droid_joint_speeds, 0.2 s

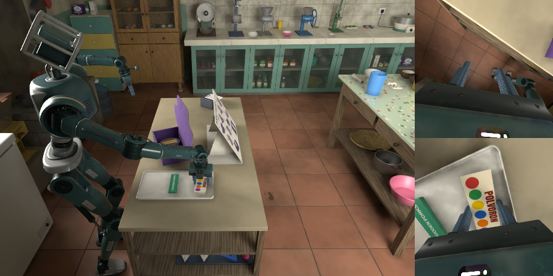R joints 73 37 -98 47 101 -62 -58, 584 -341 19, 6 15 -99, 90 -43 -1, 54. L joints 78 98 -79 121 87 -77 23, 351 439 215, 20 -1 -98, -1 -100 1, 60. Torso joints 426. Base. Camera 301 -1350 980, 25 79 -55, 95 -31 -1

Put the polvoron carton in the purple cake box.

[0.54, 0.38, -0.32, 0.85, 0.00, -0.09, 0.63, 0.63, 0.01, 0.01, 0.01, 0.00, 0.01, -0.01, 0.00, 0.46, -0.005, 0.000, 0.000, 0.00]
